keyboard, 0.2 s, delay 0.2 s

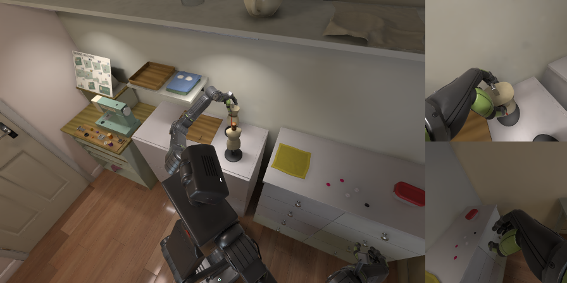R 473 809 117, 33 58 74, 91 1 -41, 27, tips 15 26 124, 21 68 126, 4 68 125, -12 68 121, -28 71 110. L 68 905 949, 32 93 -18, -45 -1 -89, 53, tips 15 -11 124, 24 -79 126, 6 -79 125, -10 -43 56, -22 -42 51. Base. Camera 1147, -6 80 60, 100 7 0

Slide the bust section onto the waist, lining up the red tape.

L> f3 x15
